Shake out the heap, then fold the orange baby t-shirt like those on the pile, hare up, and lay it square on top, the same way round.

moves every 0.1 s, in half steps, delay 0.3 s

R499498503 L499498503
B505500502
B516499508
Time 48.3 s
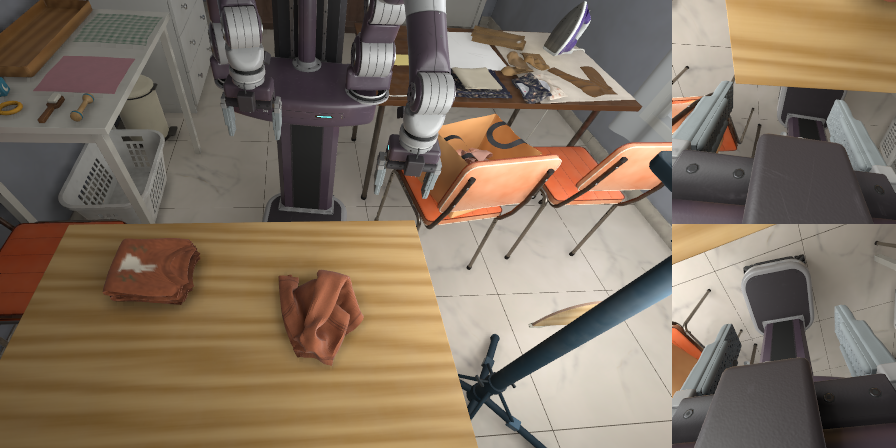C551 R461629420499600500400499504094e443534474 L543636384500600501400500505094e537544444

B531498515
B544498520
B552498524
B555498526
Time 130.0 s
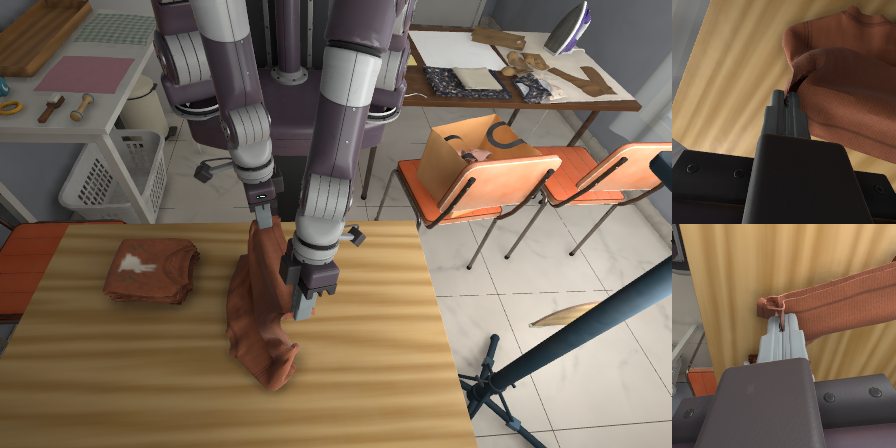C551 R474645365504600494533493406003e459522387 L495646317486594468456523587002e514534374

hold
hold
hold
hold
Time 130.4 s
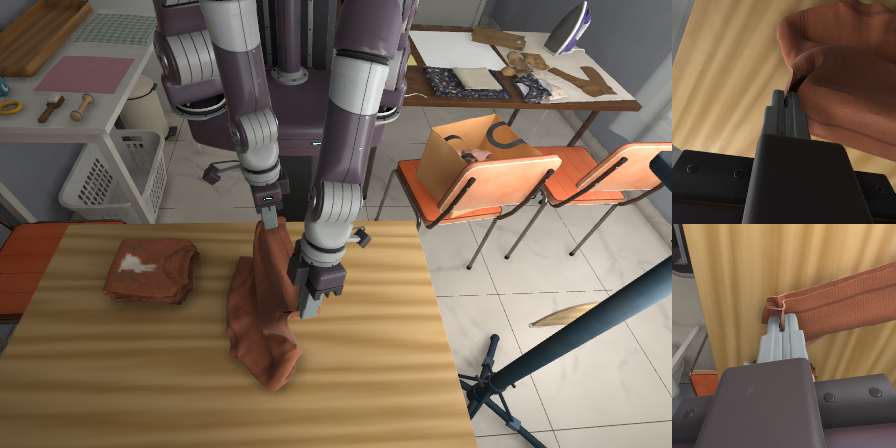C551 R475646366505600494532493406003e460523386 L495647317485594469456521587002e515535374

hold
R498500505
hold
R505508509503498501500 L506506504500500500500
R520524517505498502500 L522524511504502503500
R534540523506500504500 L538540517507502505500
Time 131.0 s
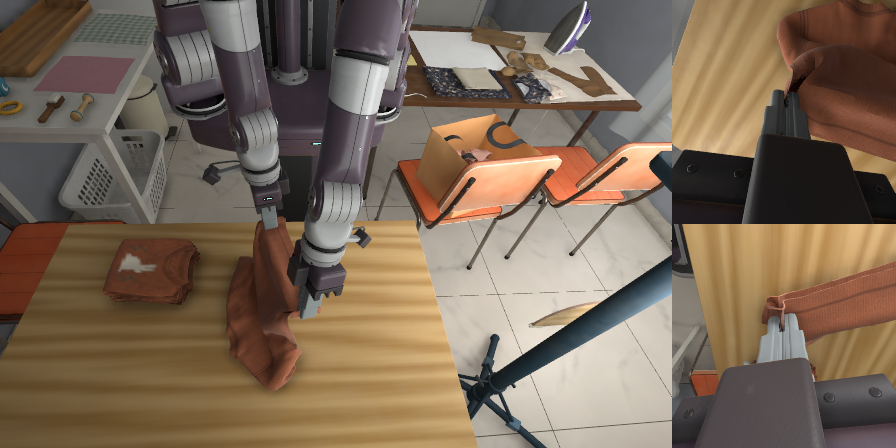C551 R475646366505600494532493406003e460523386 L495647317485594469456521587002e515535374

R544548525 L548546518508502507500
R548550525504500503500 L551548521508502507500
R549550526504500503500 L551548521509500504500
R549550526504500503500 L550548519508500503500
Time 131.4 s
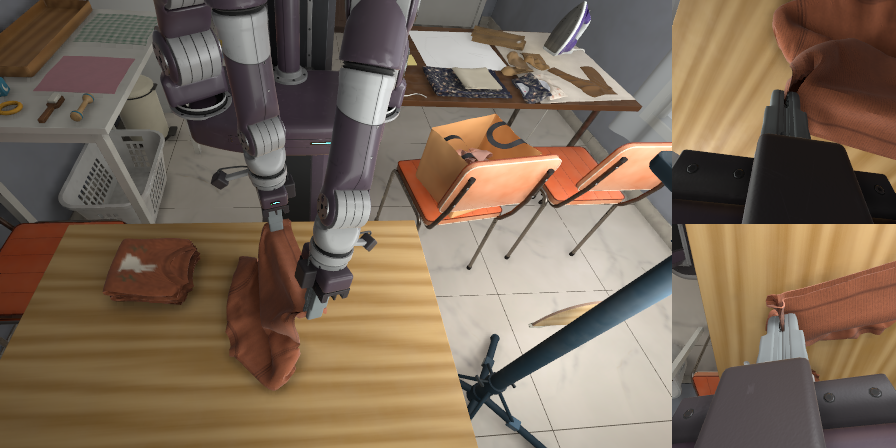C551 R480652369503600497533496406003e469529383 L501653320482595474457516589002e520541373

R548546523504500503500 L548546516508502503500
R544544520502500504500 L546542515506502504500
R541542519502500504500 L544540516505500502500
R539538519 L540536513504500500500
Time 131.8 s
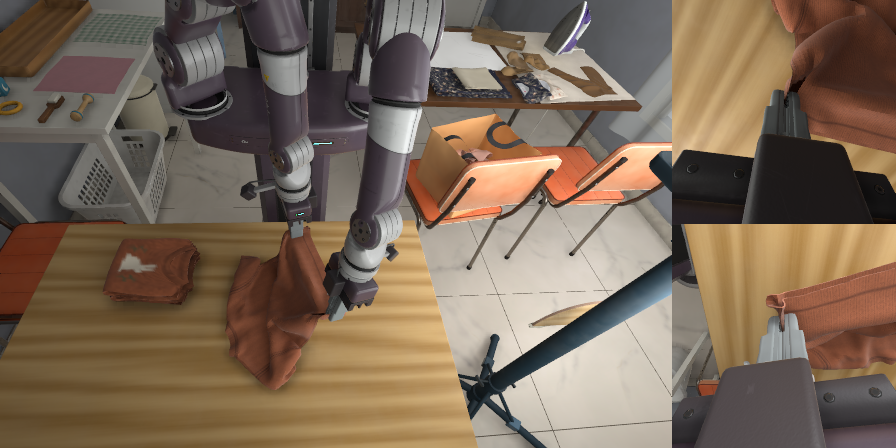C551 R491663373502600499533498405003e481539383 L511664324478596481457508590002e527550371

R532536519501500502500 L535534511
R527534518504500503500 L530530511502500499500
R524532517 L528528511502500499500
R526530516 L530528510502500499500
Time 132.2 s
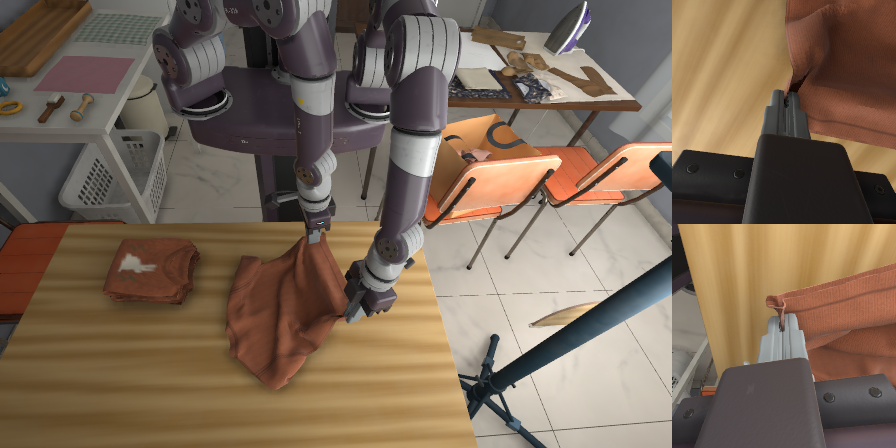C551 R500672376500600499533500405003e489548385 L520673327476596486458503591002e533557369

R525528514501500502500 L527526509502500499500
R522528513 L524524508502500499500
R520526512501500502500 L523522506
R516524514 L522520507
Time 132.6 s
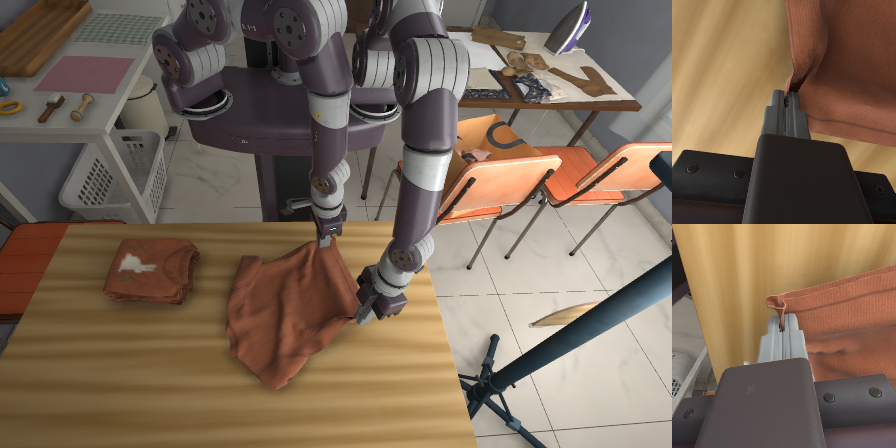C551 R507679378498600501533501405003e494554386 L527680330476596489458500591002e537562368

R515522512503500501500 L519518506500500500500
R512516510503500501500 L515514503
R505508506 L509506500499500498500
hold
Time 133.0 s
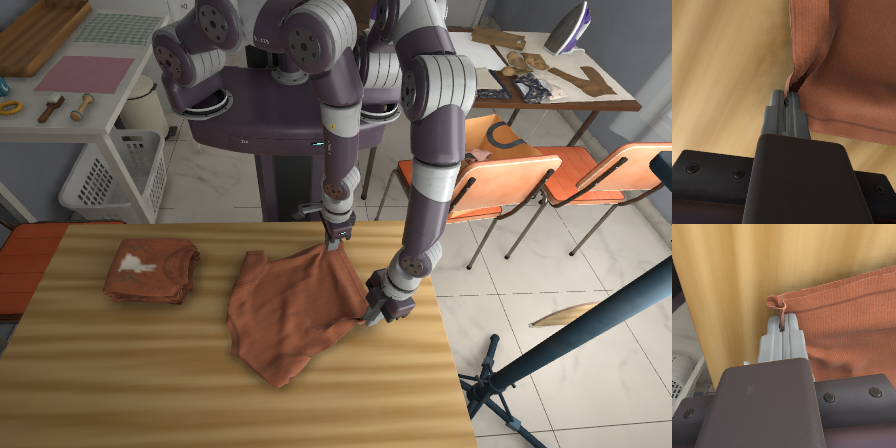C551 R511684380497600501532502405003e498560388 L531685331476596490458499591002e541566367

hold
hold
R501500506 L504496500
R509502509 L511496504
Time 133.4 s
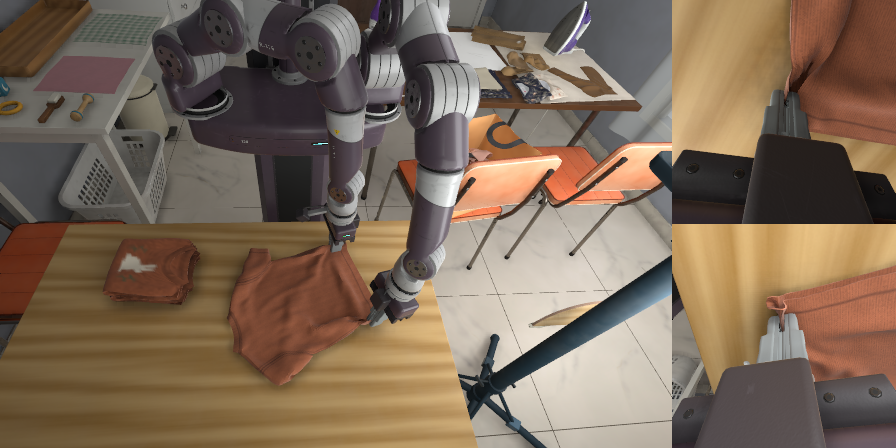C551 R512685380497600501532502405003e499561388 L533686332476597490458499591002e541567367

R510502511 L513496504
R508502512501500502510 L511496504
R504502512501500502507 L505498502
R499500512500498500508
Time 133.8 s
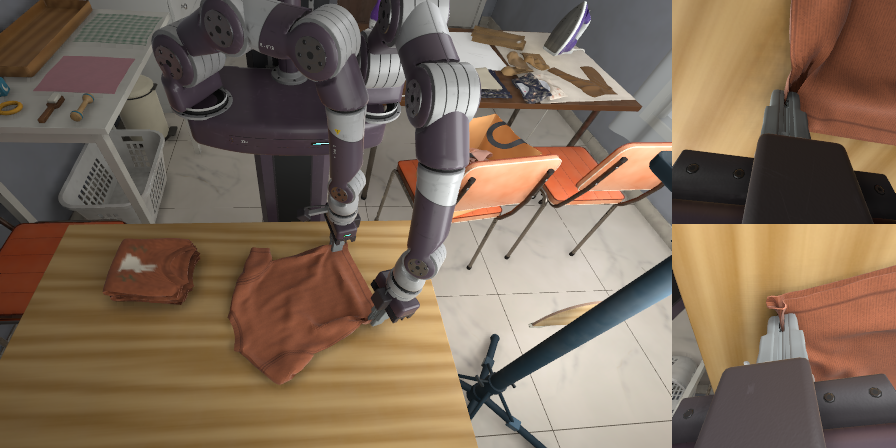C551 R514686381497600501533502405003e499562389 L534686332476597490458499591002e543567367

R495498512
R495496512500500500511
R494496510
R495496507
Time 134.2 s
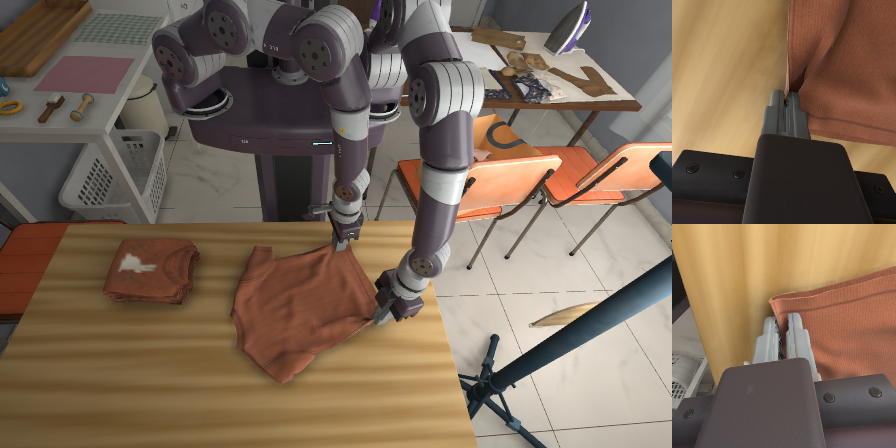C551 R514686383496600501533502406021e500562390 L536686332476597489458500591002e543567368

R493488504
R492480502
R489470501
R489462501
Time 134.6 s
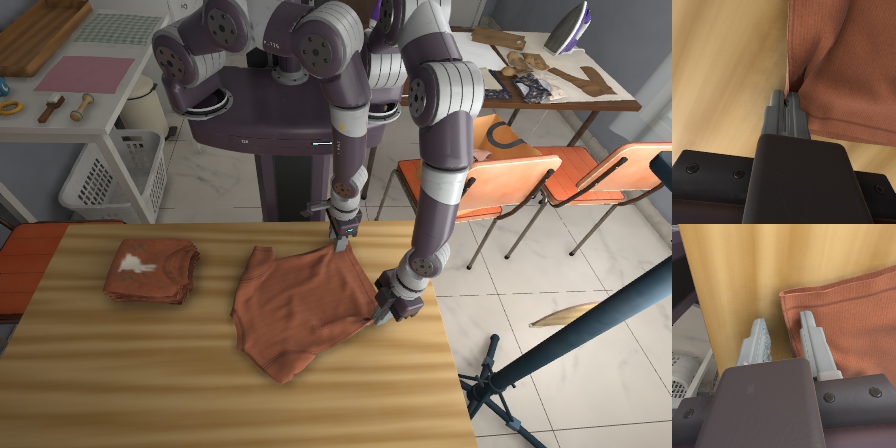C551 R514685385496600501533503406032e500560391 L536686332476597489458500591002e543567368

R489456501
R484458499500502500500
R474460493500506500500
R463462485500510500500
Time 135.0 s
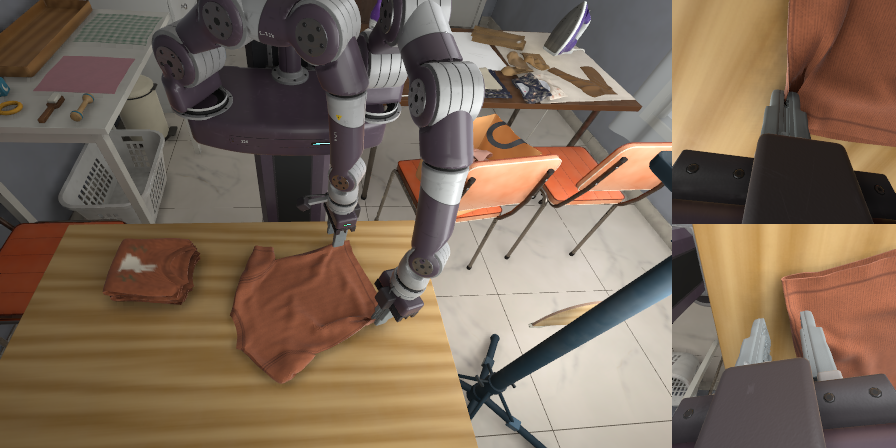C551 R512679385496600501533503406032e497553392 L535686332476597489458500591002e543567368

R448462473499514498500
R431460461499514498500
R419462451499514498500
R416462444498514501500
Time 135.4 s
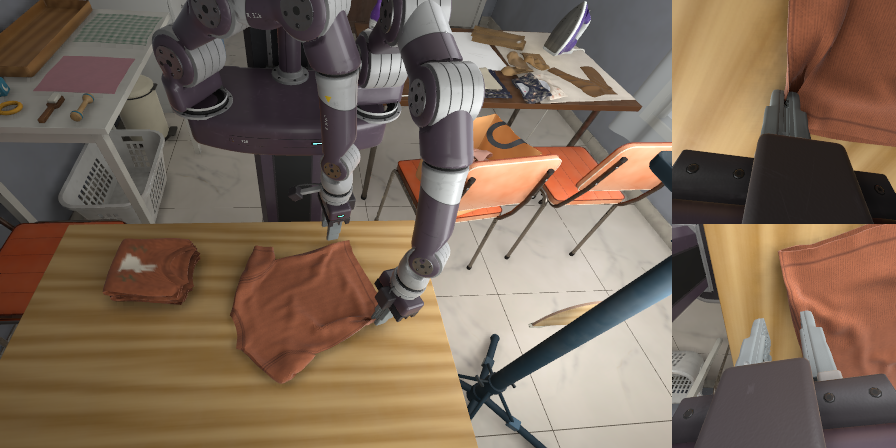C551 R504669381498600501526502404032e490545389 L536686332476596489458500591002e543567368

R413462439498514501500
R416464437498514501500
R427468436497514499500
R437470438498516501506
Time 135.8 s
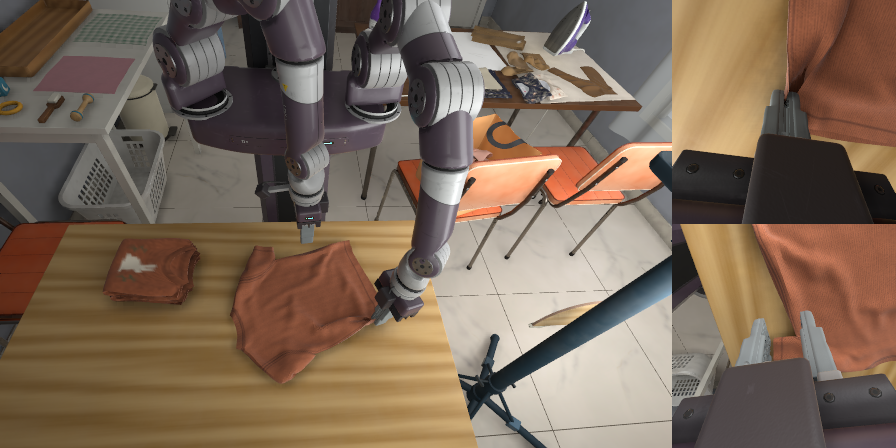C551 R489662371499600501518501402032e476536380 L535686332476597489458500591002e543567368

R449472436498516501500
R458476434498518501507
R462476430498520501500
R463476427499520503505
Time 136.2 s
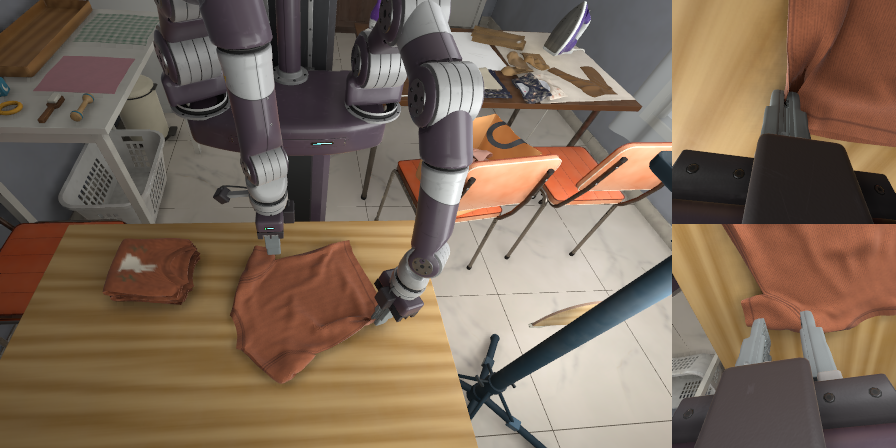C551 R474655358500600501507501400038e462532374 L535686332476597489458500591002e543567368

R466478425499518503500
R469480426498518501506
R473482429498518501500
R475482437498518501505
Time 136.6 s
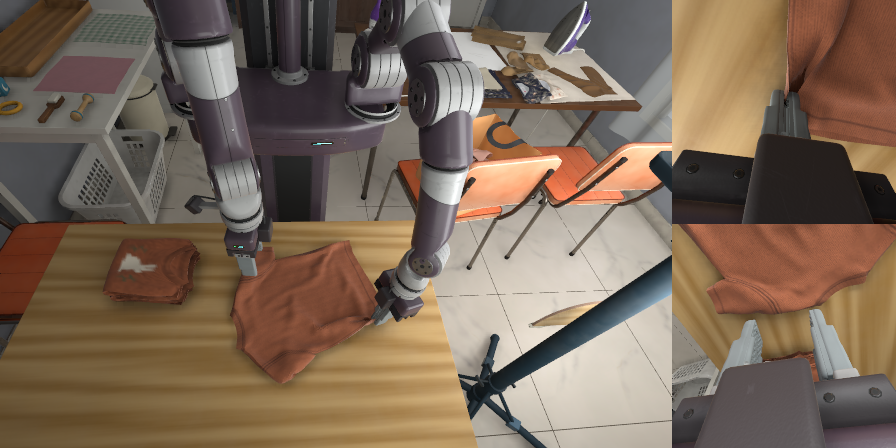C551 R466650343500600501493501400049e454531370 L535686332476597489458500591002e543567368

R481486449498520501500
R485488461498518501500
R489494479500510500500
R496496493500504500500
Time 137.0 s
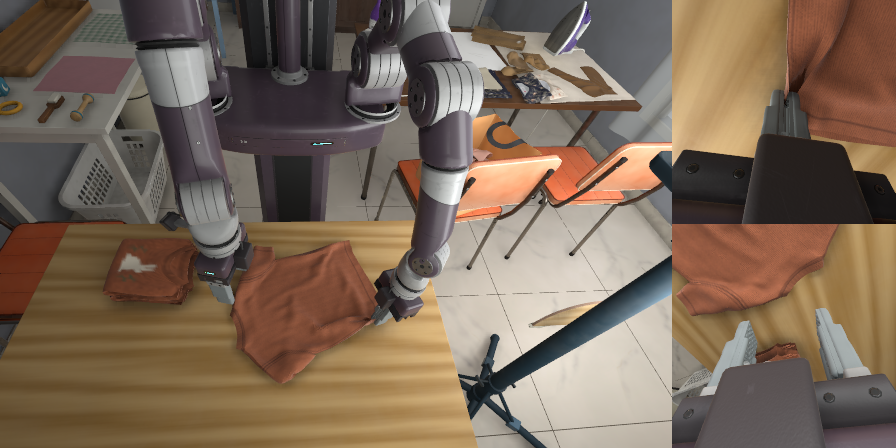C551 R460646327500600500477500403060e450533366 L535686332476597489458500591002e543567368

hold
hold
hold
hold
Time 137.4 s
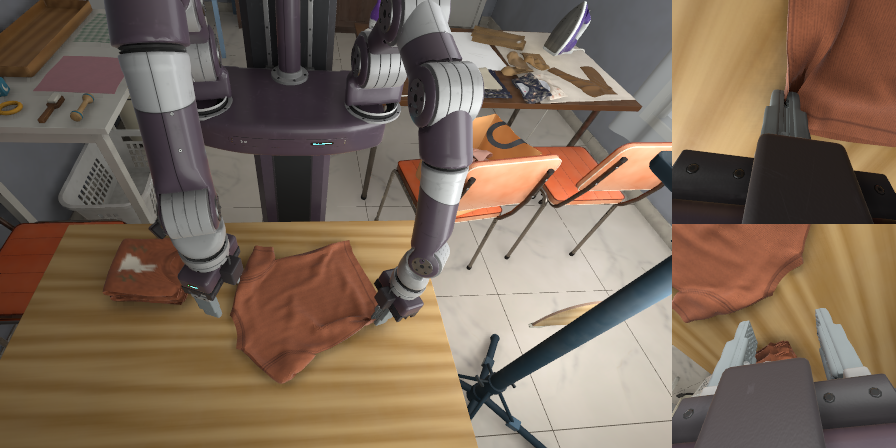C551 R459646324500600500473500404060e449533365 L535686332476597489458500591002e543567368

hold
R501500502
hold
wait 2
R515514490500486500500
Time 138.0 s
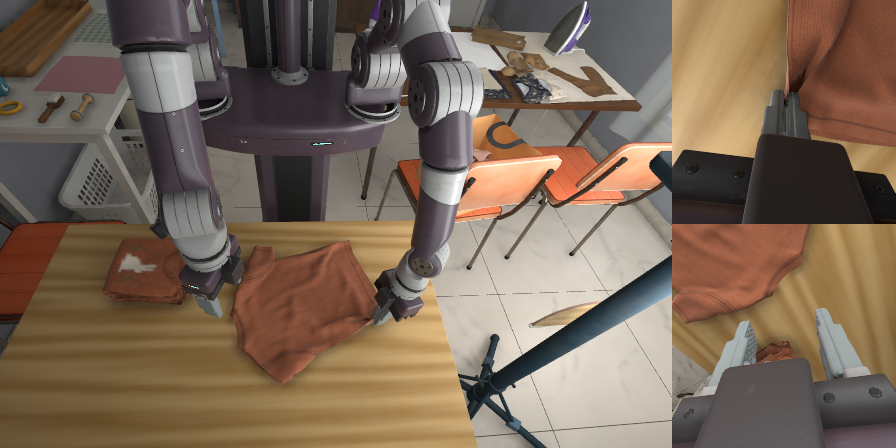C551 R459646324500600500473500404060e449533365 L535686332476597489458500591002e543567368

R533530477500474500497
R545542466500468500500
R552548458497468499500
R558554455497468499500
R561556453499466498497
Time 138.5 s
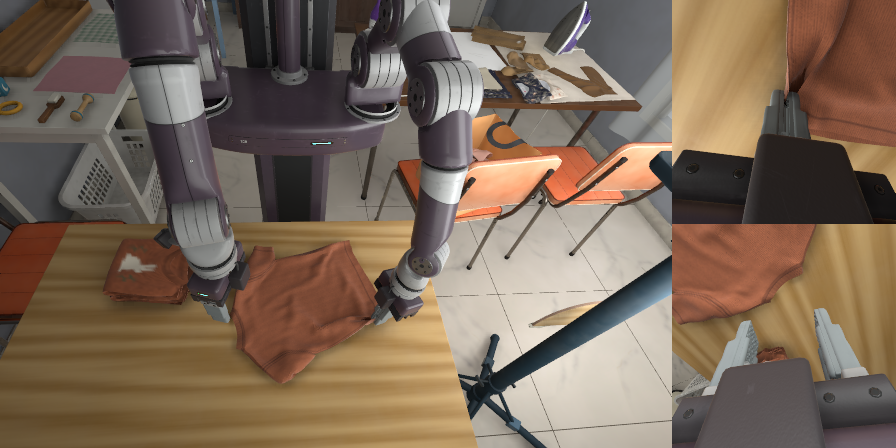C551 R465651319499600501488501401057e453540360 L535686332476597489458500591002e543567368

R560556454499466498500
R556556456497468499500
R550554461496468497500
R544552467496468497496
